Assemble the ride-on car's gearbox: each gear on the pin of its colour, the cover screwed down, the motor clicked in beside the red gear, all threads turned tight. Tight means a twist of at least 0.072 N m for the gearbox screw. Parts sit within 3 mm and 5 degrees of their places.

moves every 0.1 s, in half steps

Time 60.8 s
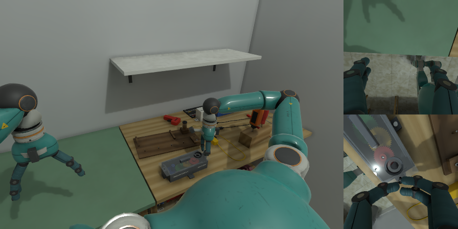C528 R541639416500600500504500600001t500489630i512509631m488505630e616574419 L421598336501600499589500546126t500575645i512426647m488426647e404570270

hold
hold
hold
R500504500
R500506500
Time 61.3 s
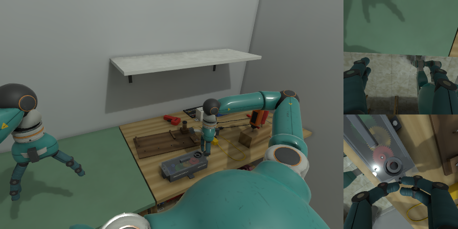C528 R542640416500600500504500600001t500489630i512509631m488505630e616574419 L421598336501600499589500546126t500575645i512426647m488426647e404570270

R500506500
hold
hold
hold
R500502500
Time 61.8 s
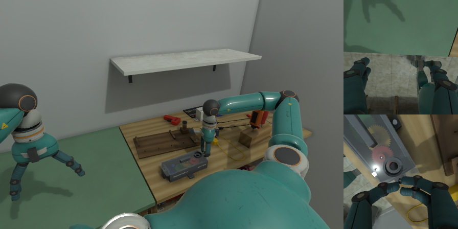C528 R542641416500600500504500600001t500489630i512509631m488505630e616574419 L421598336501600499589500546126t500575645i512426647m488426647e404570270

Rt500502499i500496498
R500502500t500501500i500499500
Rt500499500i500501500m500501500
Rt500498500i500503500m500503500
